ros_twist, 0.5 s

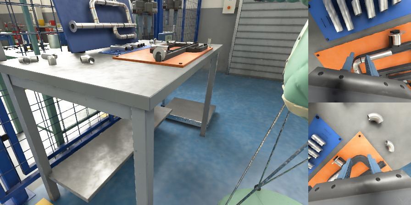R 799 -396 942, 0 0 -100, -33 -94 0, 45. L 773 -123 909, -1 0 -100, -36 -93 0, 33. Camera 182 568 943, 55 -72 -43, -79 -61 1

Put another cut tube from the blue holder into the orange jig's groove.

right_twist: {linear: {x: 0.000, y: 0.001, z: 0.000}, angular: {x: 0.00, y: 0.00, z: 0.00}}
right_gripper: {position: 0.045}
left_twist: {linear: {x: 0.193, y: -0.067, z: -0.015}, angular: {x: 0.01, y: -0.01, z: 0.68}}
left_gripper: {position: 0.033}
